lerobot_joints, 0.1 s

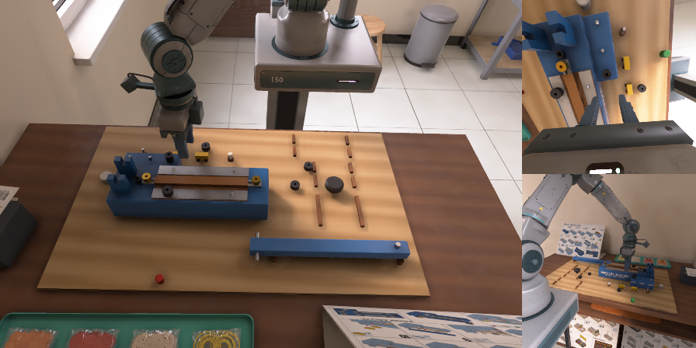R joints 4 39 -40 108 34 46 34, 467 -273 113, 0 0 -100, -99 10 0, 36. Torso joints 530. Base. Camera 978 -125 646, -63 2 -77, 0 100 3
{"j1.pos": 3.5, "j2.pos": 39.2, "j3.pos": -40.2, "j4.pos": 107.6, "j5.pos": 34.5, "j6.pos": 45.8, "j7.pos": 33.7, "grip.pos": 32, "t1.pos": 530.2, "forward.pos": 0.0, "left.pos": 0.0, "turn_left.pos": 0.0}

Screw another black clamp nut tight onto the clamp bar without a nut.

{"j1.pos": 8.3, "j2.pos": 35.5, "j3.pos": -33.7, "j4.pos": 113.5, "j5.pos": 29.6, "j6.pos": 39.7, "j7.pos": 11.6, "grip.pos": 32, "t1.pos": 530.2, "forward.pos": -0.1, "left.pos": 0.0, "turn_left.pos": 0.0}
